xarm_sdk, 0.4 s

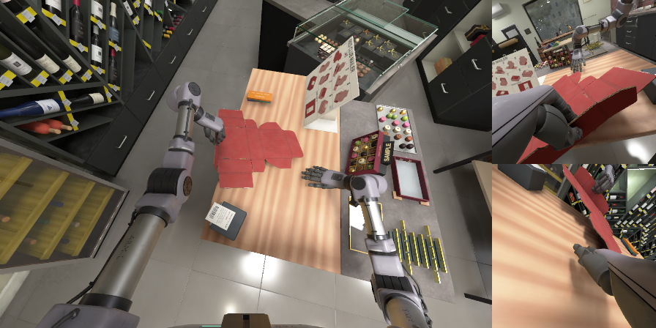R 439 -363 882, 0 0 -100, 55 83 0, 29, tips 55 104 74, 30 143 97, 5 154 102, -20 144 98, -44 122 85. L 603 130 1027, -26 0 -97, -3 100 0, 0, tips 15 -38 124, 21 -51 126, 5 -51 125, -11 -49 121, -28 -48 109. Base. Head 0 66. Camera 219 0 1652, 41 0 -91, 0 -100 0
right.set_servo_cartesian([439.2, -362.5, 882.5, -180.0, 0.0, 146.5])
right.set_gripper_position(260)
right.move_thumb(55.2, 103.9, 74.3)
right.move_index(30.3, 142.9, 97.1)
right.move_middle(5.0, 153.6, 101.9)
right.move_ring(-20.1, 144.5, 97.6)
right.move_little(-44.3, 122.2, 85.2)
left.set_servo_cartesian([602.5, 129.8, 1027.1, 179.8, -14.9, -178.3])
left.set_gripper_position(0)
left.move_thumb(15.2, -38.5, 123.8)
left.move_index(20.7, -51.1, 125.9)
left.move_middle(5.0, -51.2, 124.6)
left.move_ring(-11.0, -49.4, 121.1)
left.move_little(-28.3, -48.4, 109.5)
base.move(0.0, 0.0, 0.0)
head.move(0.0, 66.0)

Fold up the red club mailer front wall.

right.set_servo_cartesian([439.3, -362.5, 882.5, -180.0, 0.0, 146.5])
right.set_gripper_position(259)
right.move_index(30.3, 143.0, 97.4)
right.move_middle(5.0, 153.7, 101.8)
right.move_ring(-20.2, 144.4, 97.7)
right.move_little(-44.4, 121.6, 85.6)
left.set_servo_cartesian([604.5, 128.8, 1027.1, 179.8, -15.0, -178.2])
left.move_thumb(18.7, -62.6, 113.1)
left.move_index(19.7, -34.4, 118.6)
left.move_middle(5.0, -49.0, 123.6)
left.move_ring(-11.0, -46.3, 119.8)
left.move_little(-28.7, -48.0, 109.4)
head.move(0.0, 66.1)
